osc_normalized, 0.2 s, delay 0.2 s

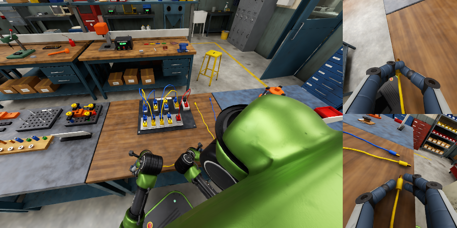R 172 -411 24, -43 -79 -44, -88 28 38, 15, tips 0 -17 145, 12 16 147, -12 15 147. L 375 -5 63, 29 56 -78, 66 -70 -26, 0, tips 0 8 144, 12 1 143, -12 -13 148. Base. Head -38 48. Camera 93 -49 733, 52 -41 -75, -61 -79 0

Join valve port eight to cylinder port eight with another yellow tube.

[-0.001, -0.004, -0.013, 0.000, 0.000, 0.000, 0.75, 0.000, 0.000, 0.000, 0.000, 0.000, 0.000, 0.000, 0.000, 0.000, 0.000, 0.000, 0.000, 0.000, 0.000, 0.000, 1.00, 0.000, 0.000, 0.000, 0.000, 0.000, 0.000, 0.000, 0.000, 0.000, 0.000, 0.000, 0.000, 0.000, 0.000]
